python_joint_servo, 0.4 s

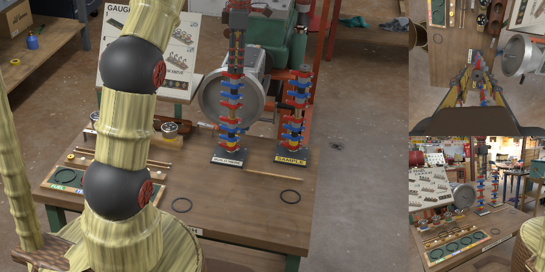R joints 0 22 20 70 0 67 -109, 701 1 1125, 0 0 -100, 95 32 0, 38. Torso joints 251. Camera -550 -412 1806, 75 31 -59, 39 -92 2
arm.servo_j([0.000, 0.390, 0.350, 1.225, -0.001, 1.172, -1.898])
arm.gripper.move(0.038)
torso.move(0.251)

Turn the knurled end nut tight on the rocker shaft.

arm.servo_j([-0.001, 0.385, 0.352, 1.230, -0.003, 1.165, -2.815])
